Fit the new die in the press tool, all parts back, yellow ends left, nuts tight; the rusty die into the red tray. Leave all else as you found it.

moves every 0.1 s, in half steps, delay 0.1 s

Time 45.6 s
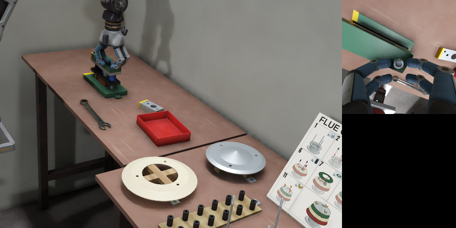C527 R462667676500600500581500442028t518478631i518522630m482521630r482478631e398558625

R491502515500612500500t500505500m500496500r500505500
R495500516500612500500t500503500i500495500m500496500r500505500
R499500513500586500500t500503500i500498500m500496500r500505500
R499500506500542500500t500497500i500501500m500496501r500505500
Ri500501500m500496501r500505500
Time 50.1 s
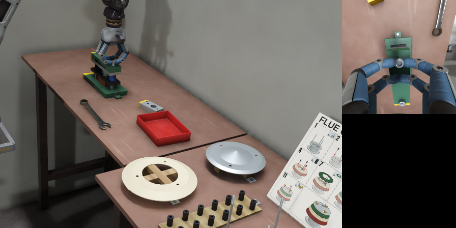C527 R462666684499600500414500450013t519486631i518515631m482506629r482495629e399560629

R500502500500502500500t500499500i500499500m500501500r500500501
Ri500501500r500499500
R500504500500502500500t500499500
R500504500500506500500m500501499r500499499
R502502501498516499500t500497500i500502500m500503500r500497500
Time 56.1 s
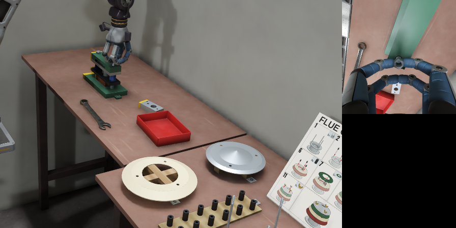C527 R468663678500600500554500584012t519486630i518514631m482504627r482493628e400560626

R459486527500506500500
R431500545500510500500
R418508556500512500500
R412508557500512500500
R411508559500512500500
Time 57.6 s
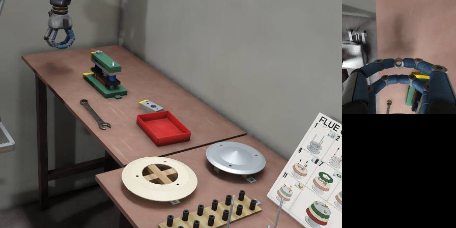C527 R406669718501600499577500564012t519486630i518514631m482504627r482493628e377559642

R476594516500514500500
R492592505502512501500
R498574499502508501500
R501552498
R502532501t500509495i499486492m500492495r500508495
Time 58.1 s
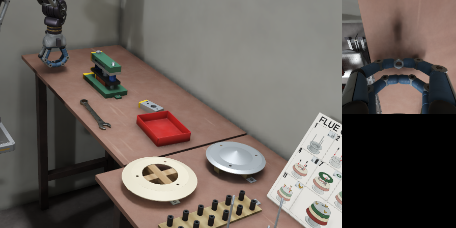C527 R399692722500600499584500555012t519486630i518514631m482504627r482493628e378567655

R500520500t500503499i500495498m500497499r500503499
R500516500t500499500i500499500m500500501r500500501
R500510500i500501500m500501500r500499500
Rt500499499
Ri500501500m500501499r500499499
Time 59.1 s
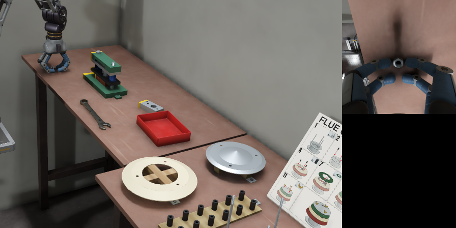C527 R399697723500600500584500555029t519477630i518522630m482516629r482483629e379570658

R500470500500504500500m500504501
R504444498500520500500t500502500i500499500
R515422495500550500500i500495500
R530412488500574500500
R553420481498586499500
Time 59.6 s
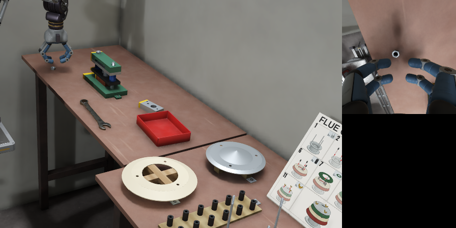C527 R401683722500600500595500531031t519478630i518525630m482521630r482479630e378565652

R573432471498588499500i500498500
R585444467500586500500
R590452465500582500500
R592458466498580499500
R590460465498578499500
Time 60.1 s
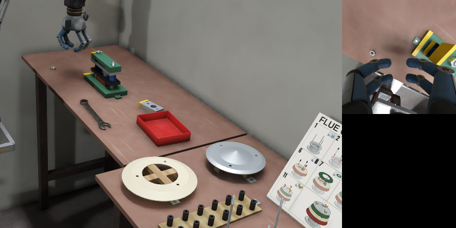C527 R423666713499600500588500453028t519478630i518522630m482522630r482479630e383560641

R588462466498574499500
R573472471500562500500
R552492480500544500500
R530502488498526499500
R512504495
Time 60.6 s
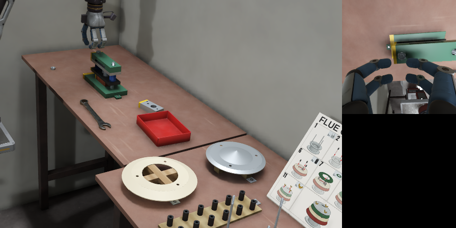C527 R442660706499600500549501413028t519478630i518522630m482522630r482479630e390560636

hold
hold
hold
R500510500
R500520500
R500524500
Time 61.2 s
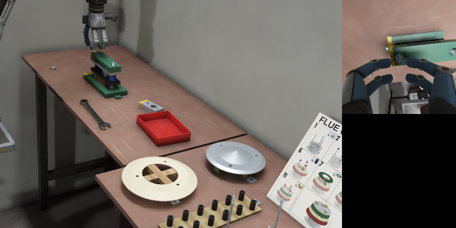C527 R443661706500600499547500412028t519478630i518522630m482522630r482479630e391561637

R499520502t500501500i500499500m500499500r500501500
R500518500t500505500i500495500m500495500r500504500
R500516500t500508500i500492500
R500512500t500504500i500495500m500495500r500504500
Rt500502500i500495500m500495500r500504500
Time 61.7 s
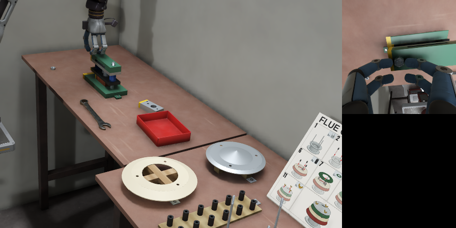C527 R443666706499600499547500412020t519483630i518518630m482518630r482482630e392562639

Rt500497500i500501500m500495500r500504501
Rr500504501
Rt500501499i500494497m500496498r500503498
R500500500500494500500t500508496i500486493m500490494r500510494
R502500497500482500500t500513493i500480488m500484489r500516489
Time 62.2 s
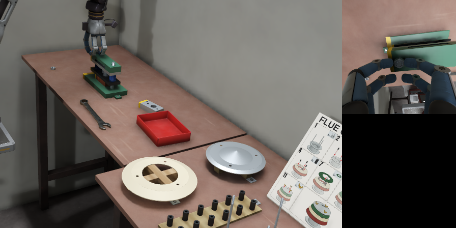C527 R443667706500600500547500412019t519482630i518517631m482512630r482487630e393562639

R504498493500444500500i500480488
R509498489500404500500t500513494i500479488m500488494r500512494
R513498489502386501500
R517498491502382501500
R518500497500382500500t500511494i500481489m500491495r500509495
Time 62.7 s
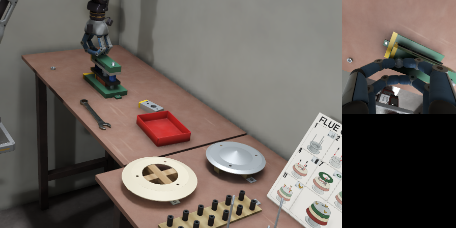C527 R445667704500600499590500456013t519486630i518515631m482505626r482493627e393562638

R519500500501382498500t500508495i500485492m500495497r500506497
R519500504500382500500t500506497i500488494m500498499r500502499
R518500508500382500500t499504498i500491496m500501501r500499500
R516500512502382501500t499503498i500493497m500502501r500498501
R512500514502382501500i500494497m500502501r500498501
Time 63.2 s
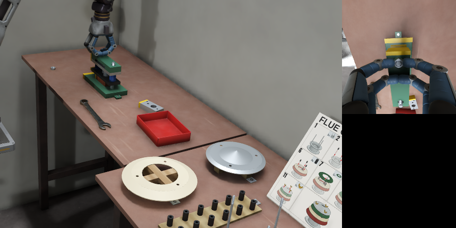C527 R449667704500600499585500553013t519485630i518514631m482505627r482493627e396563639

R509502517500382500500t500504498
R505500519501382498500t500506497i500492496m500499499r500502499
R502500520500382500500i500490495m500497498r500503498
R498500520500382500500t500507497m500496498r500504498
R493500519502382501500m500497499
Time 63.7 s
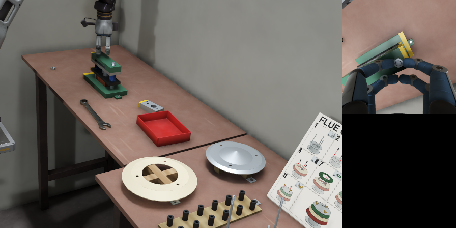C527 R451667709501600500479500598014t518485630i518514631m482507627r482492628e397565642

R490500517502384501500
R487500513500384500500
R485500510500382500500t500506497m500499499r500501499
R483500506502382501500i500491496m500499500r500501500
R482500503502382501500t500504498m500501500
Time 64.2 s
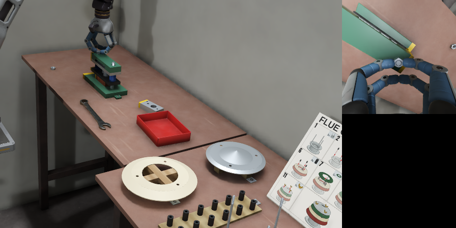C527 R448667712500600500407500536013t518485630i518514631m482506627r482493627e396566643

R483500497501382498500i500492496r500501500
R485500494501388498500t500503499i500493497r500500499
R491500495500426500500t500501500i500497499m500499500r500500499
Rt500499500i500499500m500499500r500499500
R501502503500508500500i500500499m500499500
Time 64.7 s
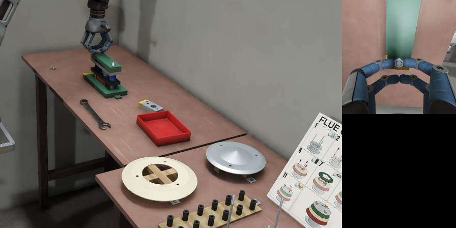C527 R444666711500600500425500434014t518485630i518515631m482507628r482492627e394564642

R504502505500532500500t500499500i500500499m500501500r500499501
R509500508500566500500t500499500i500501500m500502500r500498500
R514500508500598500500t500497500i500502500m500504500r500497500
R516500505500610500500t500494500i500506500m500510501r500491501
R518500501500612500500t500493500i500507499m500512502r500489502
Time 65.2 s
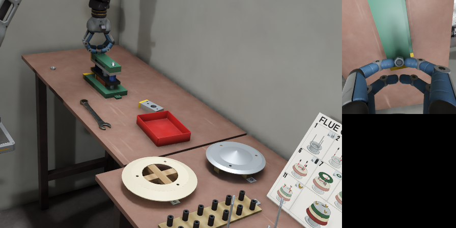C527 R445667712500600500407500464018t518484630i518518632m482508628r482491628e395565643

R518500497500612500500t500496500i500505499m500510502
R517502491499612502500t500499500i500500499m500506502r500494502
R514500488500612500500m500503501r500497501
R513500487500612500500m500502501
R509500485500614500500i500499500
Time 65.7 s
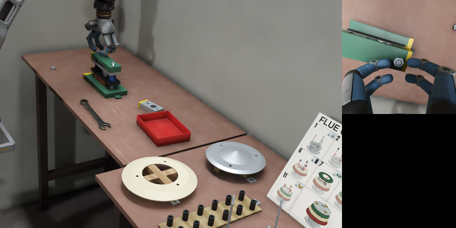C527 R450667711500600500430500571030t518477631i518523630m482521630r482479630e397566643

R506502482500614500500
R500500481500612500500
R497500482500612500500
R493500484500612500500
R490500485499612502500
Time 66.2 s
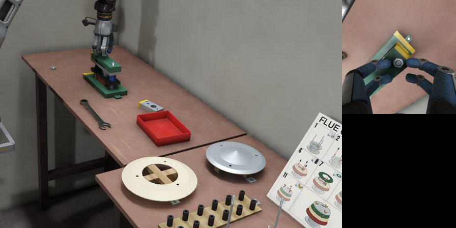C527 R451667706501600500529500596029t518478631i518522630m482522631r482478630e397564640

R488500488499612502500
R486500489498612499500
R483500493498612499500
R481500496500612500500
R481500500500614500500
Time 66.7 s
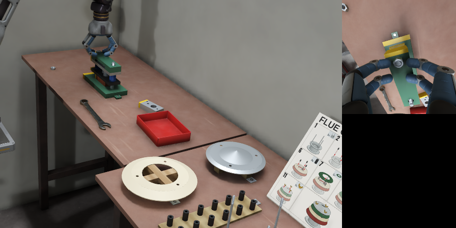C527 R448667703500600499598500522029t518478631i518522630m482522631r482478630e394562638

R483498506500614500500t500502500i500499500m500498500r500502500
R485500510500612500500t500506500i500495500m500495500r500505500
R487500511500612500500i500492500m500495500
R489502514499612502500i500495500m500495500r500505500
R494502515499604502500t500502500i500498500m500495500r500505500
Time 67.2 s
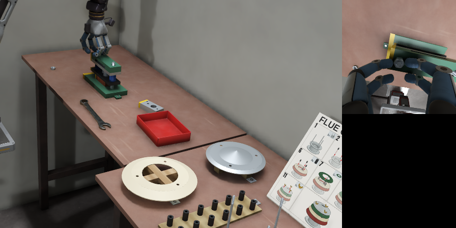C527 R443667705500600500566500425020t518482631i518518630m482518631r482482630e392562638

R497500510500566500500t500497500i500501500m500495500r500505500
Rt500502498i500492497m500494497r500506497
R500500500500504500500t500507495i500485492m500488492r500512493
Rt500514492i500477486m500482487r500518488
Rt500512494i500480488m500486491r500514491
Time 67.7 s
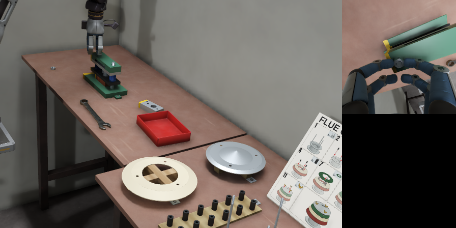C527 R442667707499600500521500402014t518484629i518515630m482509628r482491628e392562639

R502498501500490500500t501513494i500479488m500488494r500511494
R503498495500450500500
R505500487501408498500m500489494
R509500485501388498500t500510495i500480489m500491496r500510495
R513500487500384500500t499508496i500483491m500494497r500507497
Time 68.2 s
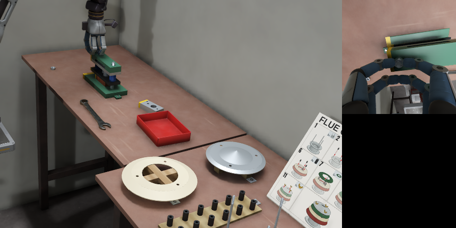C527 R443667705500600500554500416013t519486630i518515631m482505626r482494627e392562638

R517500491500384500500t499506496i500486492m500496498r500505497
R517502494500384500500t499505497i500489494m500498499r500502499
R517502499500386500500t500503498i500491496m500501501r500499500
R518500501500386500500i500493497m500502501
R518500506500384500500
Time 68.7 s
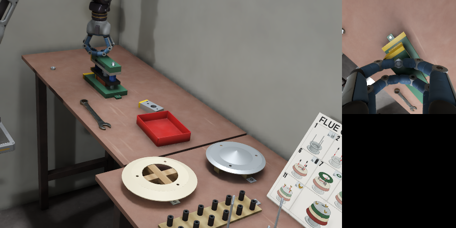C527 R447667703500600500600500508013t518485630i518514631m482506627r482493628e394562638

R515500509500384500500i500492496m500499500
R513500513500386500500t500505498i500491495m500498499r500502499
R511502516500386500500i500490495m500497499r500503499
R509502517500384500500t500506497m500497498
R503500518500384500500
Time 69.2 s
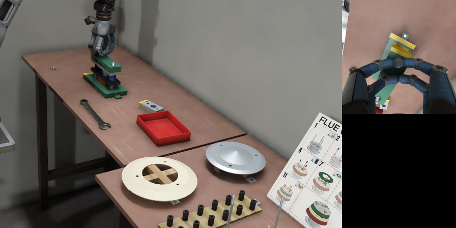C527 R451667706500600500539500592014t518484630i518514631m482507628r482493627e397564640

R499500518502386501500m500498499
R496500519502386501500
R493500517500384500500
R489500514501384498500
R487500511502386501500t500505498i500491495m500499499r500501499
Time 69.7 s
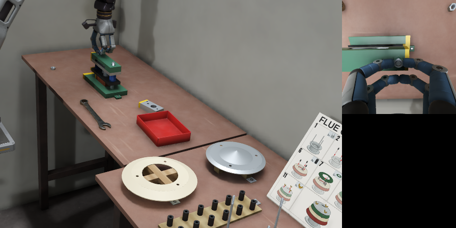C527 R450667710500600500436500577014t518485630i518514631m482506628r482493628e397566643

R485500510502386501500
R484500504500384500500i501491496
R483500501501384498500r500501500
R484500495500384500500
R486500492500392500500t500503499i500493497
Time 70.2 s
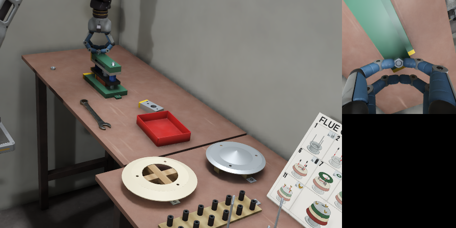C527 R446667712500600500402500480014t518485630i518515631m482507628r482493627e395565643

R491502495502430501500t500501500i500497499m500499500
R497500498502472501500t500499500i500499500m500501500r500500499
R502500501500506500500i500501500r500499500
R505502503500532500500t500499500m500501500
R510502506500568500500t500499500m500501500r500498500
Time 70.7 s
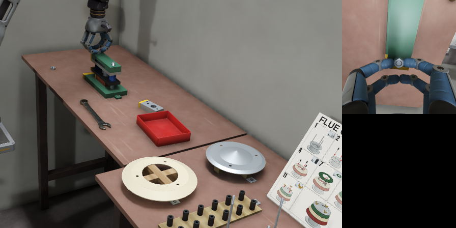C527 R444666711500600501424500435016t518484630i518516632m482507628r482493628e394564642

R514500508500598500500t500496500i500502499m500503500r500496500
R516500505500612500500t500494500i500506499m500510501r500490501
R518500501499614502500t500494500i500508499m500512502r500489502
R518500497499614502500t500497500i500505499m500510502r500490502
R517502491498614499500i500501500m500506502r500494502
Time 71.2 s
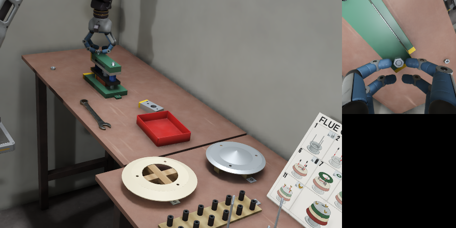C527 R447666712500600501401500517027t518478630i518522631m482515629r482484629e396566643

R514500488498614499500i500498500
R513500487500614500500m500502501
R509500485500614500500
R504500481500614500500
R500500481500614500500
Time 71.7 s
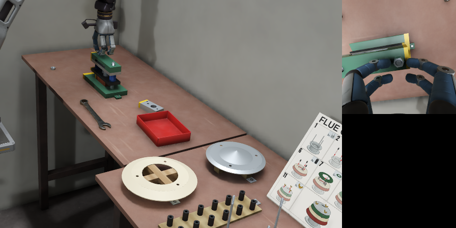C527 R451667709500600500468500595029t518477630i518522631m482521631r482479630e397566642

R497500482500614500500
R493500484500614500500
R490500485500614500500
R487500487499614502500
R485500491499614502500
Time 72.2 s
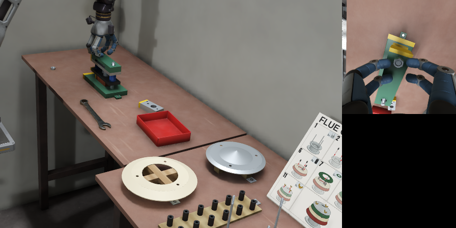C527 R450667704501600500568499573029t518477630i518522631m482522631r482479630e396563639

R482500494498614499500
R480500498498614499500
R482500503500614500500
R483500506500614500500t500502501i500498500m500498500r500502500
R486500508500614500500t500506501i500495500m500495500r500505500
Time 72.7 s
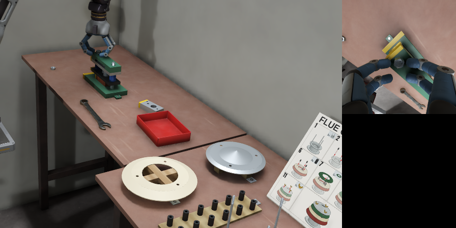C527 R445667703500600500597500474029t518477630i518522631m482522631r482479630e393562637

R487500511500614500500t500509500m500495500
R491502515500614500500t500504500i500495500m500495500r500505500
R494500518500606500500t500498500i500495500m500495500r500505500
R498500511499568502500t500498499i500499500m500498500r500502500
Rt500503497i500493496m500493496r500506496
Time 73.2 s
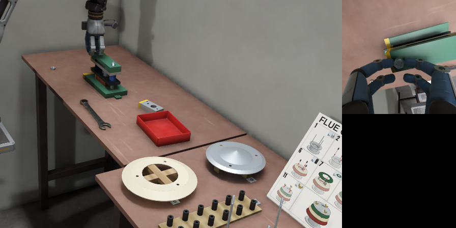C527 R442667706500600500525500403018t518483631i518517631m482516631r482485630e392562639

Rt500510494i500486491m500487491r500512492
Rt500513493i500481488m500483488r500517489
R501500498501492498500t500510495m500488493r500512493
R502498492501452498500t500512495i500480489m500489496r500511495
R504498486500408500500t500512494
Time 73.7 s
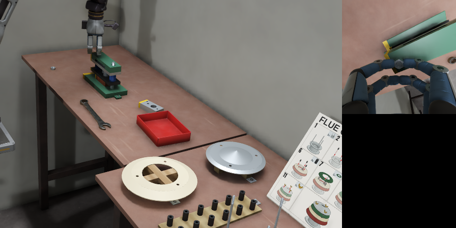C527 R442667707499600500517500401013t518486629i518514629m482506624r482494625e392562639

R507500483500386500500t500513493r500512494
R511500486500382500500t500511494i500482490m500491495r500510495
R514500488500384500500t500509495i500485492m500494496r500508496
R517500491500384500500t500508496i500487493m500496498r500505497
R518500497500384500500t500506497i500489495m500498499r500503499
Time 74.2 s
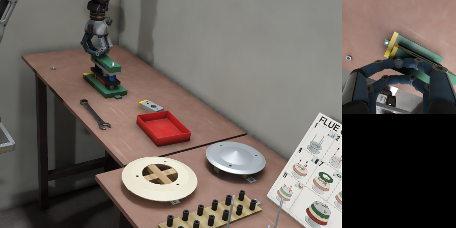C527 R445667703500600500592500460013t518486630i518514630m482505627r482494627e393562637

R519500500500384500500t500505498i500491496m500499500r500501500
R519500504501382498500i500492496m500500501r500501500
R517502507501382498500t501504498i500493497m500501501r500499500
R514502511500384500500
R512500514500384500500i500493497m500501500
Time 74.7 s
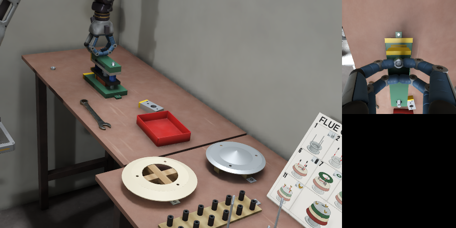C527 R449667704501600500577500564013t518485630i518515631m482507628r482493628e395563639

R509502517500384500500m500500499
R505502519500384500500t499505498i500491496m500498499r500502499
R500500519500382500500i500491495
R498500520502382501500t500506497i500490495m500497498r500503498
R494502518502384501500
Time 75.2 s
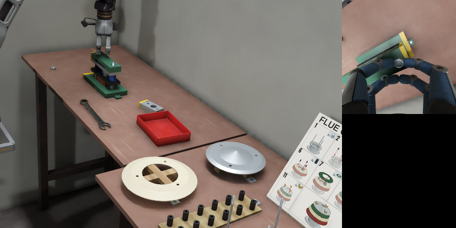C527 R451666708501600500478500597014t518485630i518515631m482507628r482493628e397565642

R491502515500384500500m500498499r500502499
R486500512500384500500t500505498
R483500509502384501500
R483500506502382501500
R483502501501382498500
